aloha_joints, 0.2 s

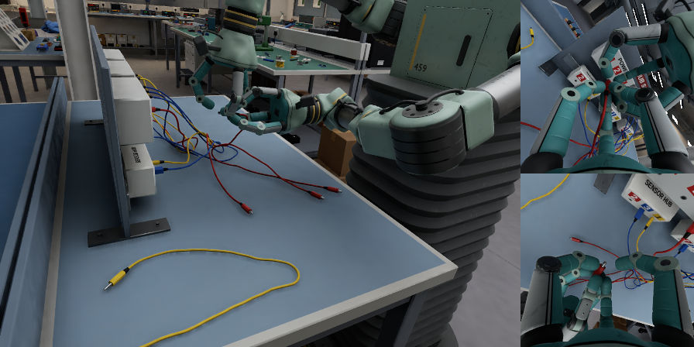R joints 109 15 -112 79 -105 87 -55, 603 -69 192, 20 -2 -98, 1 -100 2, 28, tips 0 -21 132, 18 11 132, -22 11 134. L joints 69 6 -102 108 23 -128 -38, 573 -63 188, 100 -6 0, 0 0 100, 5, tips 0 11 147, 10 -6 147, -7 -7 146. Torso joints 402. Base. Camera 818 523 384, -42 -79 -46, -90 43 8
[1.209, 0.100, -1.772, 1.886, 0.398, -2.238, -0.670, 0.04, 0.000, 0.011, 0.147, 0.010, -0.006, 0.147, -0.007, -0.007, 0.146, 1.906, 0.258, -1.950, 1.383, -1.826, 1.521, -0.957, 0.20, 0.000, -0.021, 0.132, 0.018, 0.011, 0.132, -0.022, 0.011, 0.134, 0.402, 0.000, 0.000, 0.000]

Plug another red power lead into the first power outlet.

[1.208, 0.099, -1.772, 1.886, 0.399, -2.238, -0.670, 0.00, 0.000, 0.000, 0.141, -0.003, 0.002, 0.139, 0.004, 0.002, 0.138, 1.945, 0.290, -1.951, 1.381, -1.806, 1.548, -1.009, 0.19, 0.000, -0.021, 0.132, 0.018, 0.011, 0.132, -0.020, 0.010, 0.134, 0.402, 0.000, 0.000, 0.000]
